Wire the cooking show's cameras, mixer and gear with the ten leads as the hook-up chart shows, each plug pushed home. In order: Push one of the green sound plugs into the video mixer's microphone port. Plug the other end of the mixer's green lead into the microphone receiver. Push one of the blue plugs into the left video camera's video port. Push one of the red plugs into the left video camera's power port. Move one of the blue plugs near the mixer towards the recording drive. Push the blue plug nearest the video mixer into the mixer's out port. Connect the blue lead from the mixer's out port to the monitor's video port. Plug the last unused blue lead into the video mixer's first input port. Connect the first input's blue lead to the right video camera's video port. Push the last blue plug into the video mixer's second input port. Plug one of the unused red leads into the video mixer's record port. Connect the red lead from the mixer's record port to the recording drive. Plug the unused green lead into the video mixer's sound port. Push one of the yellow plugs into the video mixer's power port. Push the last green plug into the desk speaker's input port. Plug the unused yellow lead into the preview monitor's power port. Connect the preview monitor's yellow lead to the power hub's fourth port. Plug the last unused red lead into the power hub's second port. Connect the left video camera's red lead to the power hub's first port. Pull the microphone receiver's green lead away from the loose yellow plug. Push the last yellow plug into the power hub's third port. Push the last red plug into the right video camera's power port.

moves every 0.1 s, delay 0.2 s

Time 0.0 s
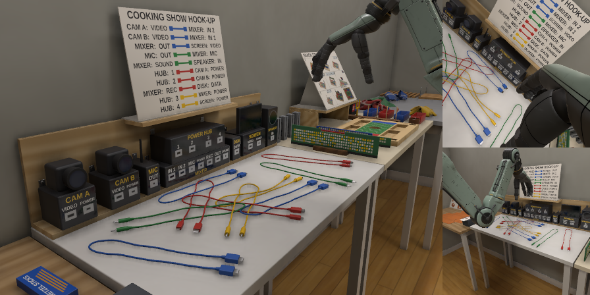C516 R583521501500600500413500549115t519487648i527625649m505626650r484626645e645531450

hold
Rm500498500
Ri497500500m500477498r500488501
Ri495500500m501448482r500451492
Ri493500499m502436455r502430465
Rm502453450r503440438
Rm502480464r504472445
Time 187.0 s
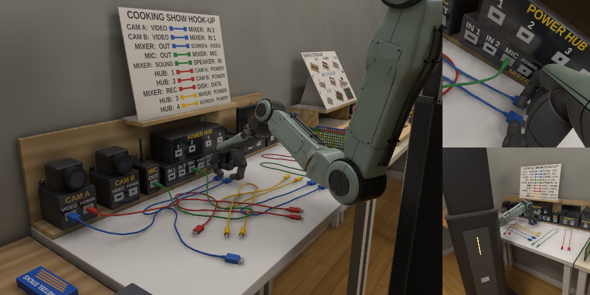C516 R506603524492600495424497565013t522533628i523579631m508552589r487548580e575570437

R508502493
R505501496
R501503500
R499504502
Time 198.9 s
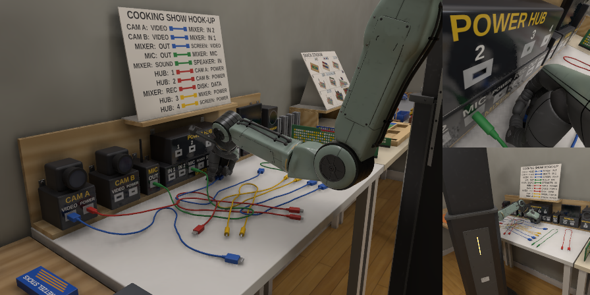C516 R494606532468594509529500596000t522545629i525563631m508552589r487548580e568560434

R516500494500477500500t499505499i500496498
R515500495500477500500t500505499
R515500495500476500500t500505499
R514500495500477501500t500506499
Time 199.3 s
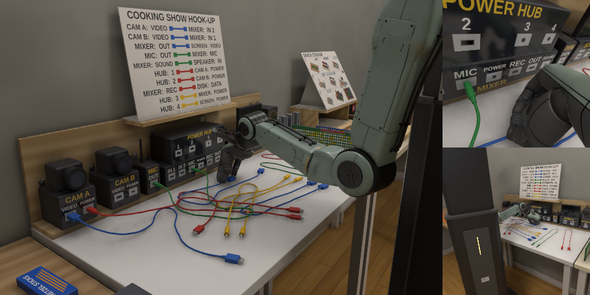C516 R501606528466594497494501600000t522548629i525563631m508552589r487548580e576562429

R512500495499480501500i501496498
R506497497499489500500t501505497i501495497m500500499r500500499
R500494499500500500500t503513491i503487491m500500497r500500497
R498492499500510500500t504521485i504479485m500500496r500500496
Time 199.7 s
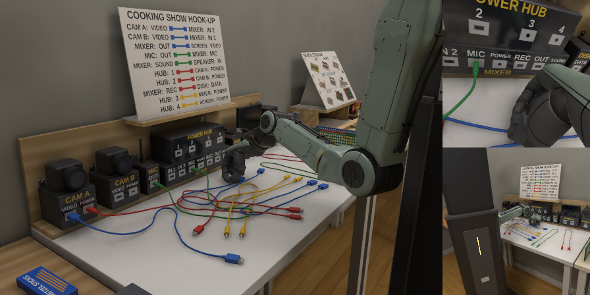C516 R507605525469594486460500592000t522550630i525564632m508552589r487548580e579562430

R499491498500517500500t505524483i506477483m500500496r500500496
R503491499500521500500m500500496r500500496
R506492500500523500500t503513491i503488492m500500496r500500497
R507492500500525499500t502511493i502490494m500500496r500500497
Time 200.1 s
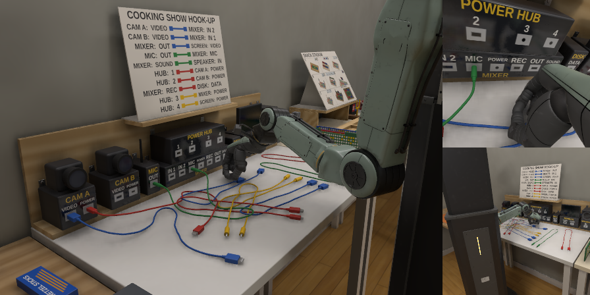C516 R507602524467594490471500596000t522550629i525562630m508552585r487548576e579563428

R506492500500525499500t502509493i502492494m500500496r500501497
R505493499500520500500i503492494m500500496r500501497
R504496499500515500500t501506495i501495496m500500496r500501497
R503498500500509499500t500501498i499500499m500500497r500501497
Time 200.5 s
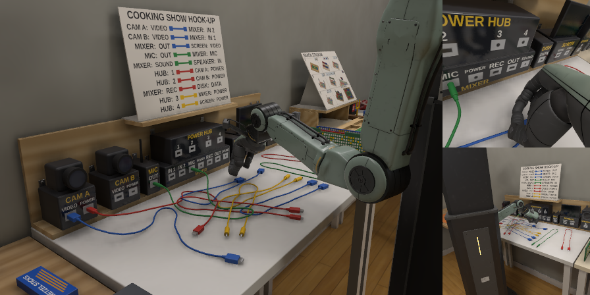C516 R510598525466594502509501600000t522550629i526562630m508552580r487549572e580563424

R501499500t499499499i496503501m500501497r500501497
Rt500499500m500501500r500501499
Rm500501503r500500502
Rm500500505r500500503
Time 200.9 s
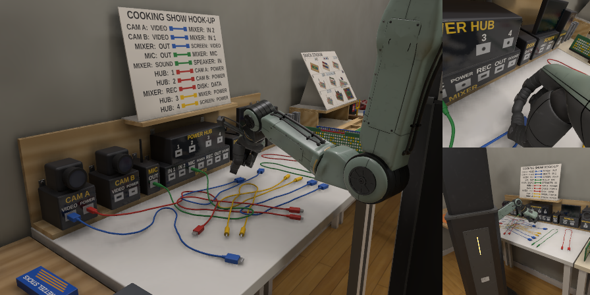C516 R511597525467594508523500597000t522549627i527564630m509553576r487550568e579563424

R500500500499496496500t500497500i500503500m500499505r500499504
R500499499498492491500t500488502i499511501m499499507r500499506
R499499499498488484500t500483501i498517501m499500507r500499507
R499499499499484478500t500485501i497515501m500500507r500499507
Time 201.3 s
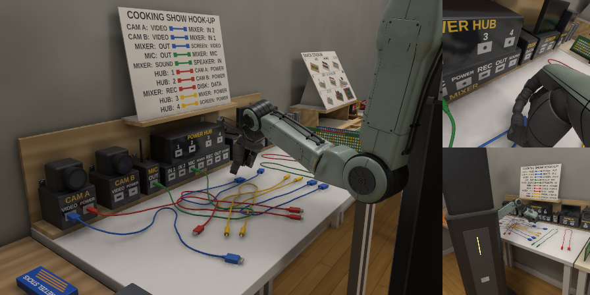C516 R511597525469595506521500598000t522547628i526565630m509553580r487550571e579563425

R499499498500482476500t500492500i498508500m500500505
R500499497501481475500t500498500i499502500
R500498497503481475500
R499499497505482476500i500499500
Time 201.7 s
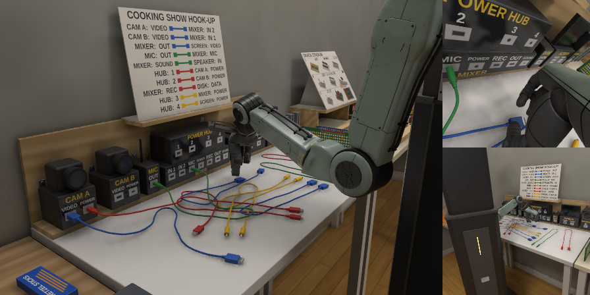C516 R512597524498600501498499600018t522531629i523583631m508552589r487549579e573562430

R499499497507482476500
R499500497509482477500t501501500
R499503497511482478500i500499500
R500506497512482479500
